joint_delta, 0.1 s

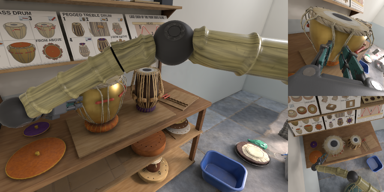R joints 100 -7 41 47 77 105 -56, 982 -92 264, 16 -92 -35, -99 -17 0, 31. Torso joints 674. Base. Camera 471 278 581, 38 -80 -46, -90 -43 1

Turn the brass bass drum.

R513511501538496491513483
